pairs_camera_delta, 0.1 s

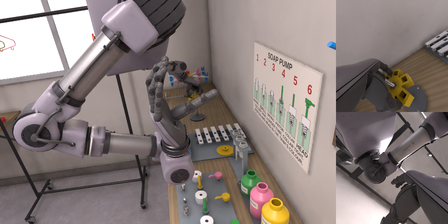R 40 -62 463, 55 -69 -47, -84 -45 -31, 96, tips 15 -12 123, 26 105 124, 5 106 125, -16 106 122, -40 102 103. L 169 -99 1505, 13 88 45, -97 20 -10, 35, tips 15 -13 124, 24 -82 126, 5 -45 63, -12 -43 55, -28 -40 51. Base. Camera 747, -14 -89 -44

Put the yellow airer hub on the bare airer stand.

R: position x=+0 y=+0 z=+0 thumb thumb_x=+0 thumb_y=+0 thumb_z=+0 index index_x=+0 index_y=+0 index_z=+0 middle middle_x=+0 middle_y=+0 middle_z=+0 ring ring_x=+0 ring_y=+0 ring_z=+0 | L: position x=+0 y=-3 z=-1 rotation rx=+0.1 ry=-0.1 rz=+0.0 grip=+1 thumb thumb_x=+0 thumb_y=+1 thumb_z=+0 index index_x=+0 index_y=-1 index_z=+0 middle middle_x=+0 middle_y=+1 middle_z=+1 ring ring_x=+0 ring_y=+0 ring_z=+0 little little_x=+0 little_y=+0 little_z=+0
